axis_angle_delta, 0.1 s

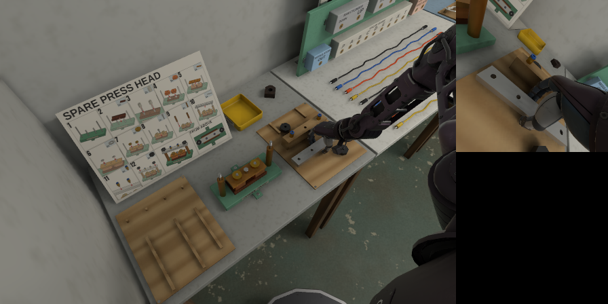R 254 -523 12, 1 0 -100, 88 -47 1, 37, tips 12 15 105, 20 64 106, 6 64 105, -8 33 56, -18 33 50. Base. Camera 245 63 741, 30 -50 -81, -90 -44 -6

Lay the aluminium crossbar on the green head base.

position: 0.0 0.0 0.0; gripper: 2.9; thumb: 0.0 0.6 0.0; index: 0.0 -0.6 0.0; middle: 0.0 -0.6 0.0; ring: 0.0 0.0 0.0; little: 0.0 0.0 0.0
base: 0.0 0.0 0.0
